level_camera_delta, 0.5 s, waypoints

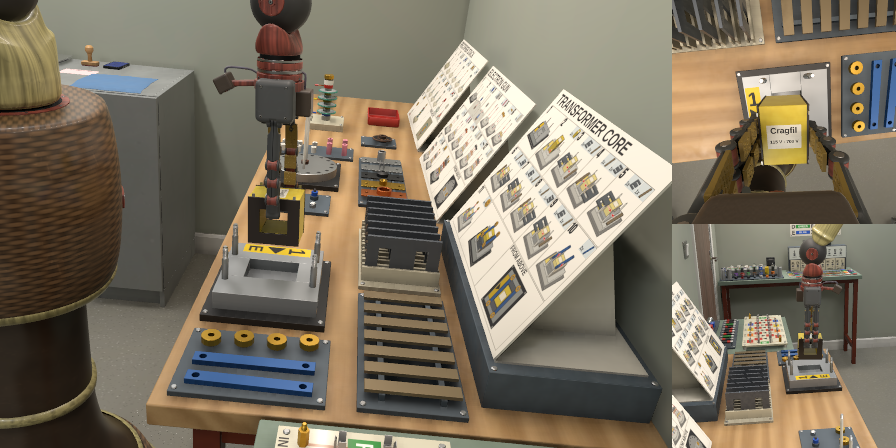R -58 351 865, 4 100 -6, -10 -5 -99, 57. Base. Camera 498, 4 41 91, 100 -9 0

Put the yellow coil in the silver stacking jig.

R496533490498494500490 B500500500
